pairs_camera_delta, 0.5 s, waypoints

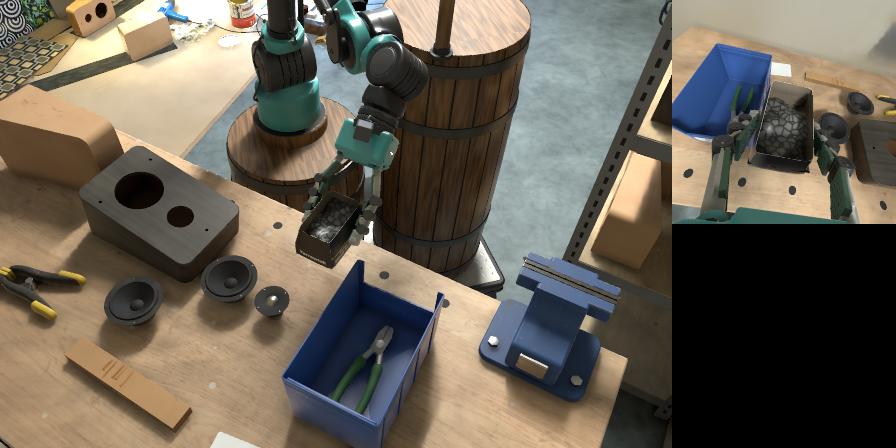R -5 2 899, -39 92 5, -85 -38 36, 71. Camera 857, -3 -66 -75

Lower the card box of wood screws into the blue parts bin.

position x=+60 y=+112 z=-86 rotation rx=-0.8 ry=-1.3 rz=-1.6 grip=-2
